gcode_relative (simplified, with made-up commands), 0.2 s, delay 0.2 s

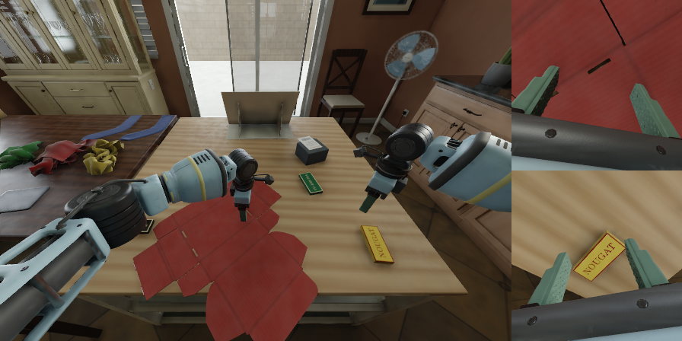R 528 -342 143, -1 -1 -100, 73 -68 0, 64. L 582 39 33, -1 0 -100, -100 9 1, 84. Base. Head 0 42. Camera 204 0 559, 74 0 -67, 0 -100 0

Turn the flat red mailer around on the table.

T1 G91 G1 X0.7 Y-0.3 Z-0.4 A0.0 B0.0 C-3.1 S57.6
T2 G91 G1 X1.2 Y-12.8 Z0.1 A0.0 B-0.1 C-7.9 S83.9
M100 (base) -0.1 -0.2 0.0
